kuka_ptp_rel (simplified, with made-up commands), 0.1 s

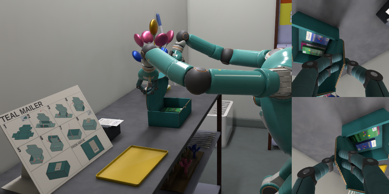R joints 99 59 -36 81 91 -87 -114, 646 -153 187, 26 47 -85, -91 41 -6, 1, tips 0 -11 146, 12 5 146, -12 9 146. L joints 112 70 -63 84 107 -72 -115, 641 161 188, 28 -46 -84, 90 42 7, 0, tips 0 10 145, 12 -4 145, -12 -8 146. Torso joints 366. Base. Camera 78 1544 593, 37 -89 -28, -93 -37 -6

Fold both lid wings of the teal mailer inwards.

R: PTP_REL {A1 -0.47, A2 0.26, A3 0.19, A4 1.41, A5 -0.30, A6 0.50, A7 5.09}
R: GRIP(0.0)
R: SET_thumb({thumb_x 0.0, thumb_y 2.2, thumb_z -1.6})
R: SET_index({index_x 0.0, index_y -2.1, index_z -1.2})
R: SET_middle({middle_x 0.0, middle_y -1.6, middle_z -1.0})
L: PTP_REL {A1 -0.37, A2 0.46, A3 0.05, A4 1.31, A5 -0.09, A6 1.01, A7 4.64}
